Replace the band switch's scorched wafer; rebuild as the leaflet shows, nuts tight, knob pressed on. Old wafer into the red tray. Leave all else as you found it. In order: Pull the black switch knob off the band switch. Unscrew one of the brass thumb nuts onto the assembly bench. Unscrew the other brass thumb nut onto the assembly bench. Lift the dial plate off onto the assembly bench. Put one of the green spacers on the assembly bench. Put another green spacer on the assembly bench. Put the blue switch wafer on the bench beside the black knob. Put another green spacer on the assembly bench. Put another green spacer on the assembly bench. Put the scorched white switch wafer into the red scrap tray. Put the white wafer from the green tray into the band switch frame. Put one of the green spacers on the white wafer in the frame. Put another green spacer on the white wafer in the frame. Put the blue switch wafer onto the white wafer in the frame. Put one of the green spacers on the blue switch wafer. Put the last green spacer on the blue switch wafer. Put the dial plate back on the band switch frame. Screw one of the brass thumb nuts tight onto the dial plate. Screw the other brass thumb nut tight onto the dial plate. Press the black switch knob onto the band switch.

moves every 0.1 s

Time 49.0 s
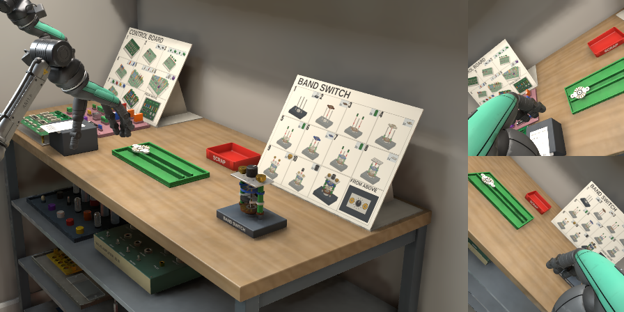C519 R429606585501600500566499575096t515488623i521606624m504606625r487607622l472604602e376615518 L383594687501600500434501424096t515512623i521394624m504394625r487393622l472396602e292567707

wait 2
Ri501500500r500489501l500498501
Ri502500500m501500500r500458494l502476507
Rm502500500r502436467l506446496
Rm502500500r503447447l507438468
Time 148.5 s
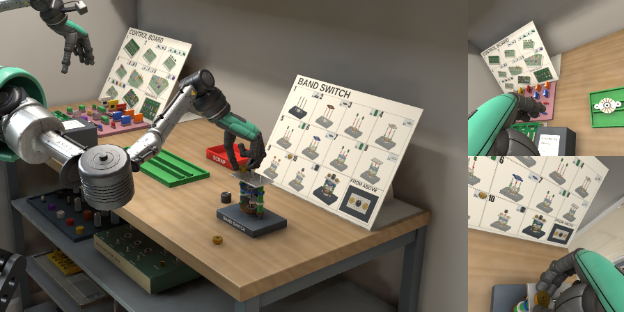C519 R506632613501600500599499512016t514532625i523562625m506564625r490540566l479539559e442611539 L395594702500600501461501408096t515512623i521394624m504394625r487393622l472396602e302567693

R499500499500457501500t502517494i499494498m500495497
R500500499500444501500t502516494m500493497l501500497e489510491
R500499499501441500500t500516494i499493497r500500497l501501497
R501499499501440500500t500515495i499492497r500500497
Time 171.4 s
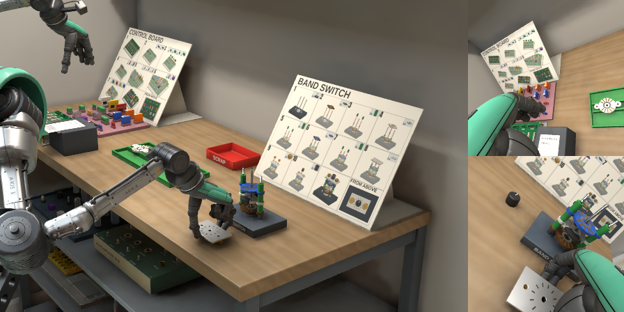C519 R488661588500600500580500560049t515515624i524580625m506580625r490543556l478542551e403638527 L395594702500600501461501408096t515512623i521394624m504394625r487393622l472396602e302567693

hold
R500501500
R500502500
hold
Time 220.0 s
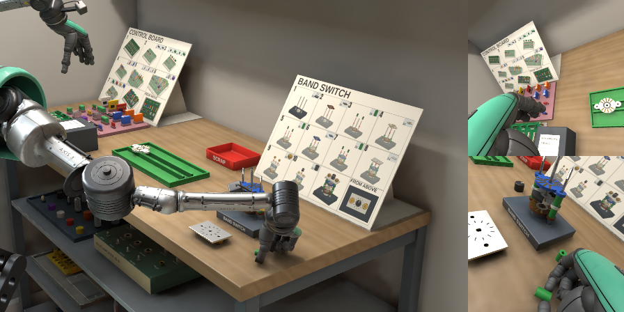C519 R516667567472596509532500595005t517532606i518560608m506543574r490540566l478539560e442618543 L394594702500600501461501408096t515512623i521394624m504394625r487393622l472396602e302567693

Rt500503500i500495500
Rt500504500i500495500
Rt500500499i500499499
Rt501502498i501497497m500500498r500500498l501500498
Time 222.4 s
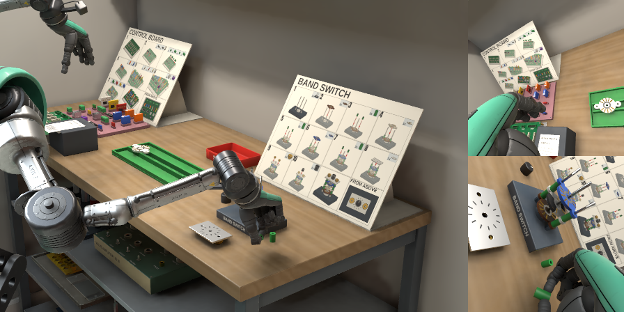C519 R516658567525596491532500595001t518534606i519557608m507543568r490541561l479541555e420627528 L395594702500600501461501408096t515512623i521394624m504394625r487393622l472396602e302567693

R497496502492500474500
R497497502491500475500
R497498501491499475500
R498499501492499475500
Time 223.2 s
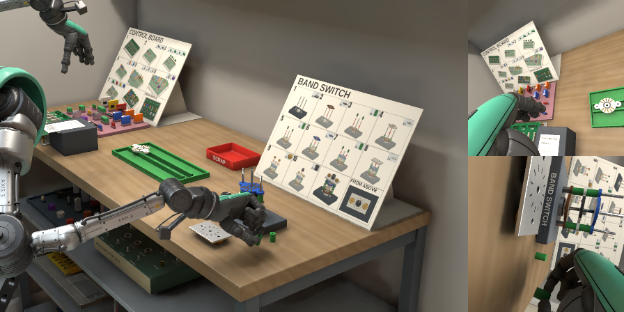C519 R517657567578556473532500595001t518534606i519557608m507543568r490541561l479541555e395641528 L394594702500600501461501408096t515512623i521394624m504394625r487393622l472396602e302567693

R500516500
R500511500500500499500
hold
hold
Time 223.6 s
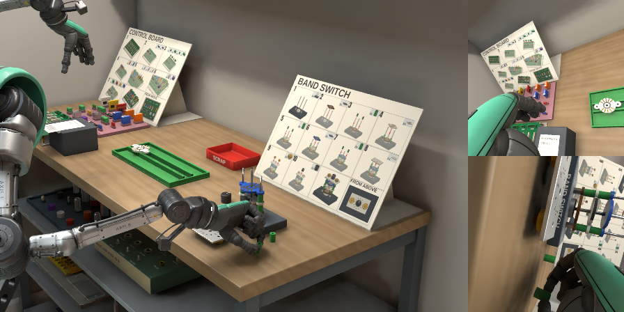C519 R517661567580553473532500595001t518534606i519557608m507543568r490541561l479541555e393642529 L394594702500600501461501408096t515512623i521394624m504394625r487393622l472396602e302567693

hold
R500500500
R500501500
R500502500
R500502500
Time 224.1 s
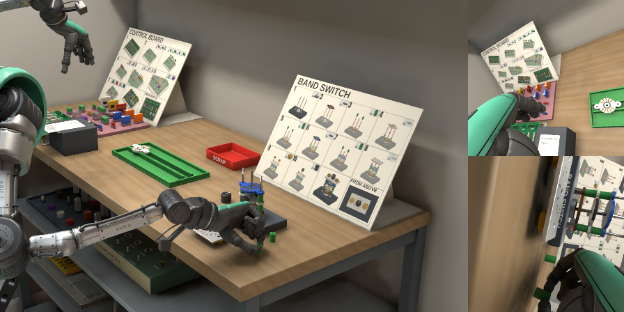C519 R517662567580553473532500595001t518534606i519557608m507543568r490541561l479541555e393642529 L395594702500600501461501408096t515512623i521394624m504394625r487393622l472396602e302567693

R500502500
R500502500
R500502500
R499502500
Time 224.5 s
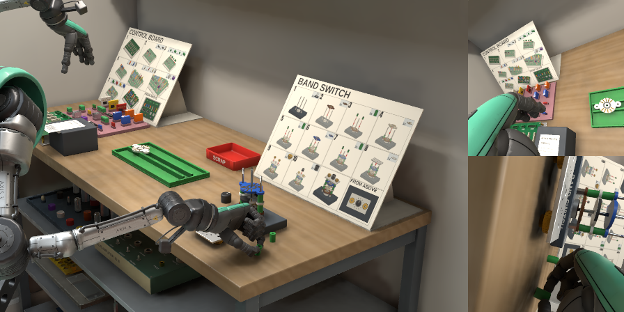C519 R517663567580553473532500595001t518534606i519557608m507543568r490541561l479541555e393643529 L395594702500600501461501408096t515512623i521394624m504394625r487393622l472396602e302567693

hold
R500501500
R500501500
R500501500
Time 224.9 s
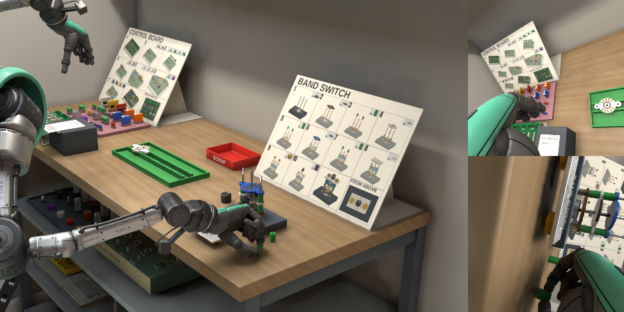C519 R517663567580553473532500595001t518534606i519557608m507543568r490541561l479541555e393643529 L394594702500600501461501408096t515512623i521394624m504394625r487393622l472396602e302567693

R500500500
hold
hold
hold
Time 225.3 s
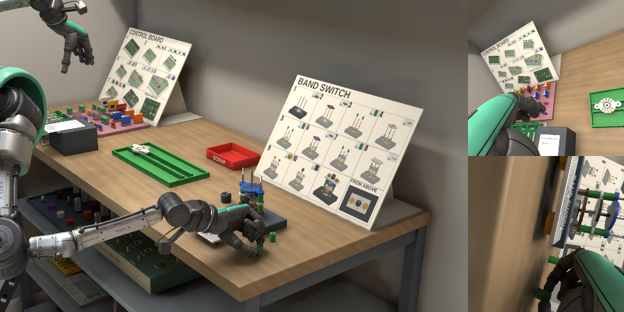C519 R517663567580553473532500595001t518534606i519557608m507543568r490541561l479541555e393643529 L394594702500600501461501408096t515512623i521394624m504394625r487393622l472396602e302567693

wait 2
Ri500498499
Rt500501500i500499500
Rt500499500i500501500
R500499500t500498500i500502500
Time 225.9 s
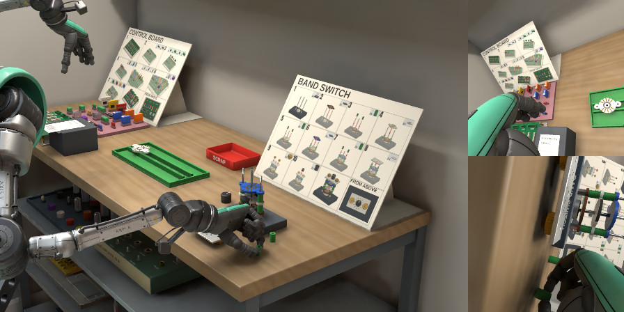C519 R517663567580553473532500595003t517533606i519558608m507543568r490541561l479541555e393643529 L394594702500600501461501408096t515512623i521394624m504394625r487393622l472396602e302567693

R496493501t500497500i500503499
R493487502t500496501i500503500
R491484503501500501500t500492501i499509500m500500502r500500502l500500501
R492483503503502503500t500495500m500500504r500499503l500500502
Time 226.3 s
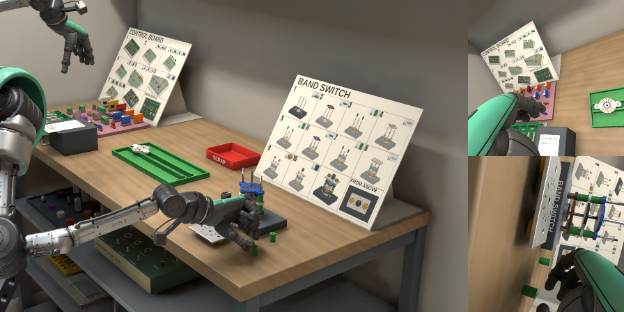C519 R514658568580554473532499595012t517527607i518564608m507543569r490541562l479541555e392642528 L394594702500600501461501408096t515512623i521394624m504394625r487393622l472396602e302567693

R496483501507506510500t500498499m500500505
R500485501511510516500r500500502l500500502
R502486501513512519500m500500502r500500502
R503487500514513520500m500500501r500500502
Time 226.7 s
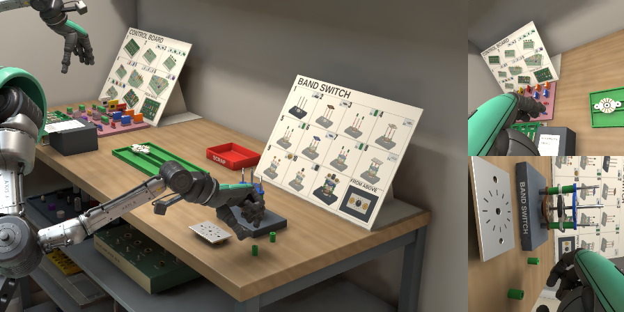C519 R513653568565571473544494590014t517526606i518568608m507543573r490540564l478541557e398642529 L395594702500600501461501408096t515512623i521394624m504394625r487393622l472396602e302567693

R504486499514513521500l500499501
R504486499514513521500
R503486498514513520500m500500501
R503487498514513520500l501500501
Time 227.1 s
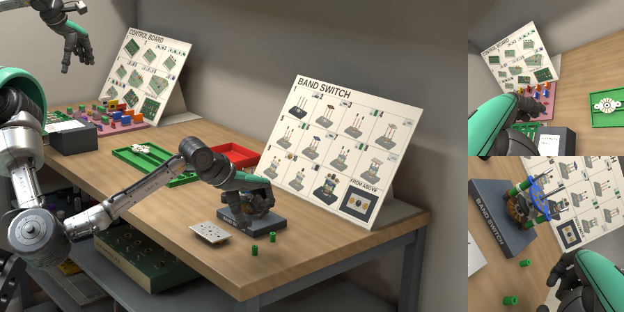C519 R513648568532593482564493576014t517526606i518568608m507543574r490540566l478540558e411638531 L395594702500600501461501408096t515512623i521394624m504394625r487393622l472396602e302567693

R504487498514513520500l501500501
R504487498514513519500
R504489498512511517500l500499501
R503492498509509513500
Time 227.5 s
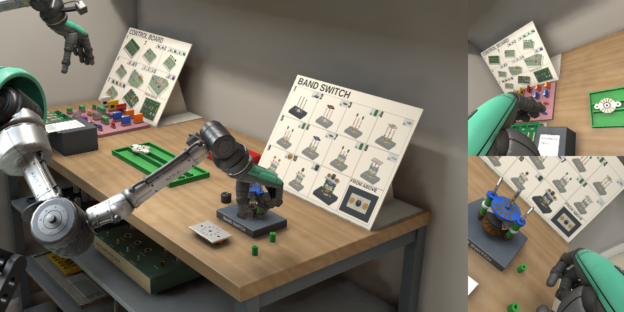C519 R514643568504600498577498563014t517526606i518568608m507543574r490540566l479539560e422634533 L395594702500600501461501408096t515512623i521394624m504394625r487393622l472396602e302567693

R501495499505505508500
hold
hold
R500500500
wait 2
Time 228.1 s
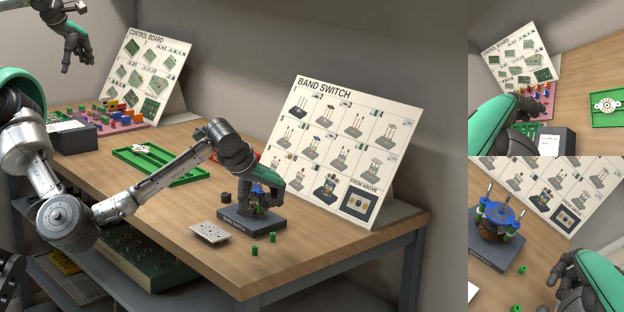C519 R514643568500600500579500561014t517526606i518568608m507543574r490540566l479539560e424633534 L395594702500600501461501408096t515512623i521394624m504394625r487393622l472396602e302567693

hold
R500501500
hold
hold
hold
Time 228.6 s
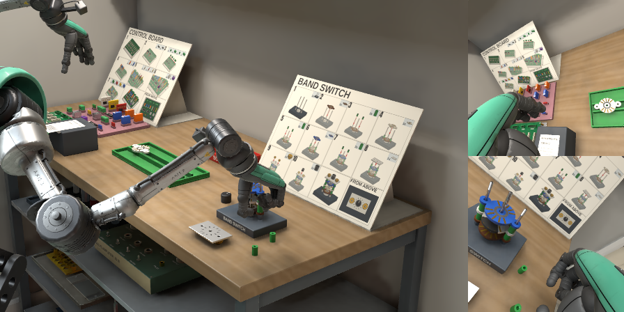C519 R514643568500600500579500561014t517526606i518568608m507543574r490540566l479539560e424633534 L395594702500600501461501408096t515512623i521394624m504394625r487393622l472396602e302567693

R500493500
R500485500
R500477500
R500475500
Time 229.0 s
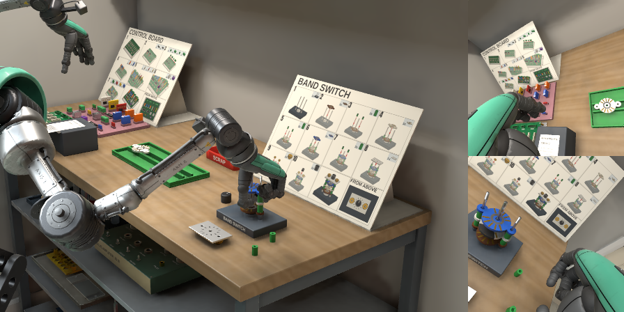C519 R514636568500600500579500561014t517526606i518568608m507543574r490540566l479539560e426631534 L395594702500600501461501408096t515512623i521394624m504394625r487393622l472396602e302567693

R500478500
R499484500
R500491500
hold
